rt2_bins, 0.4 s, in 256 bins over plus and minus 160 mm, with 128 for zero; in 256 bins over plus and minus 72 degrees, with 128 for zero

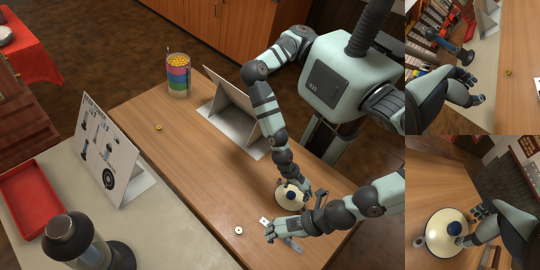R 293 183 74, 0 0 -100, -54 84 0, 64, tips 13 1 104, 18 78 105, 3 77 105, -11 78 102. L 518 301 214, 1 -1 -100, -87 50 -2, 31, tips 13 -18 104, 18 -61 105, 3 -60 105, -11 -61 102. Base. Camera 853 419 979, -32 -55 -77, -88 48 2

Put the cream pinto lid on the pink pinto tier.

0 127 129 120 128 128 128 53 128 128 128 128 128 128 128 128 128 128 128 128 128 128 128 128 128 128 158 128 128 128 128 128 128 128 128 128 128 128 128 128 128 128
